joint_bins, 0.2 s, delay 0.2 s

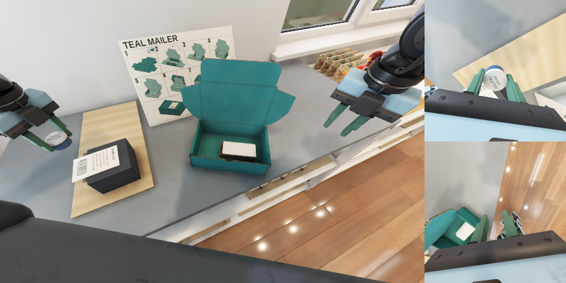R joints 147 49 -107 107 -76 86 -91, 508 -252 184, 8 0 -100, -55 -83 -4, 30. L joints 140 88 -101 115 -86 97 -71, 401 467 131, 1 0 -100, 99 -15 1, 45. Torso joints 358. Base. Head 9 52. Camera 206 11 452, 61 9 -78, 15 -99 0

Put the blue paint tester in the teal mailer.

128 128 128 128 128 128 127 70 125 118 129 130 130 125 141 88 128 128 128 128 128 128
